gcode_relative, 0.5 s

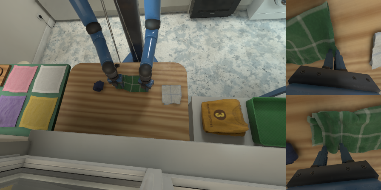R 463 -31 168, 9 0 -100, -8 100 0, 40. L 478 171 154, 12 -6 -99, 42 91 0, 10. Base. Camera 812 276 1028, -31 -14 -94, -8 99 -12

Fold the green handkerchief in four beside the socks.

T1 G91 G1 X0.3 Y0.1 Z-2.1 A0.0 B0.0 C-0.4 S40.4
T2 G91 G1 X0.0 Y0.1 Z-1.8 A0.0 B0.0 C0.0 S7.3
